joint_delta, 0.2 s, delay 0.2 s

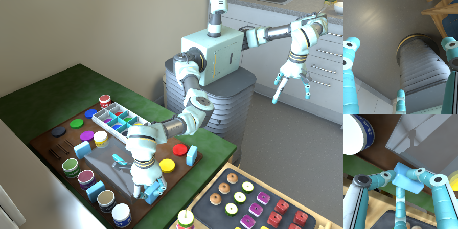R joints 91 30 70 57 49 136 -58, 401 -689 839, 0 0 -100, -21 98 0, 24, tips 0 -18 146, 18 10 146, -18 10 146. L joints 115 11 -89 88 -106 119 -51, 452 -12 946, 0 0 -100, 0 -100 0, 142, tips 0 82 147, 71 -41 147, -71 -41 147. Torso joints 160. Base. Camera 821 -921 1547, -60 48 -63, 64 77 -2

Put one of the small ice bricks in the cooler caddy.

R524503494487476509498485t500508496i488494494m512494494 L500500500501500500500500 B500500500
